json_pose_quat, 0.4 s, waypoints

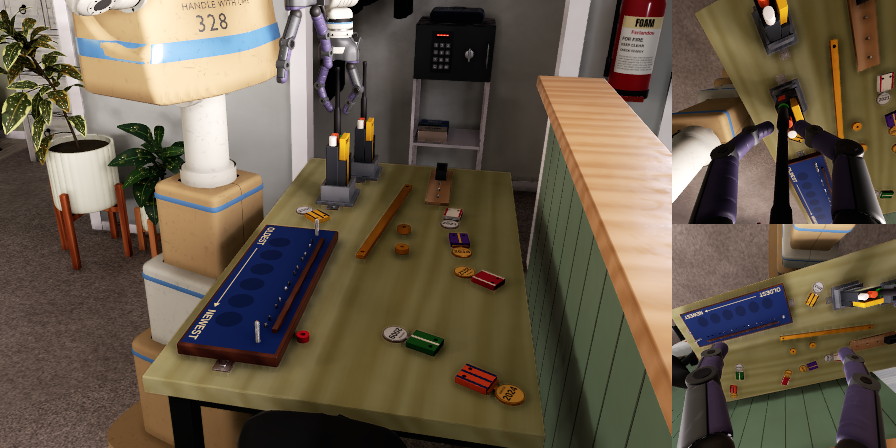R 341 -109 333, 0 0 -100, 0 100 0, 126, tips 0 -74 146, 0 74 147. L 267 133 204, 0 1 -100, 100 -2 0, 23, tips 0 20 146, 0 -19 147. Base. Camera 920 -1023 533, -45 79 -42, 87 50 1
{"right": {"position": [0.341, -0.109, 0.333], "rotation": [0.000, 0.000, 1.000, -0.001], "gripper": 0.126, "thumb": [0.000, -0.074, 0.146], "index": [0.000, 0.074, 0.147]}, "left": {"position": [0.267, 0.133, 0.204], "rotation": [0.003, -0.714, -0.700, -0.002], "gripper": 0.023, "thumb": [0.000, 0.020, 0.146], "index": [0.000, -0.019, 0.147]}, "base": [0.000, 0.000, 0.000]}

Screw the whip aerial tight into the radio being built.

{"left": {"position": [0.266, 0.133, 0.205], "rotation": [-0.001, -0.339, -0.941, -0.002], "index": [0.000, -0.019, 0.146]}, "base": [0.000, 0.001, 0.000]}
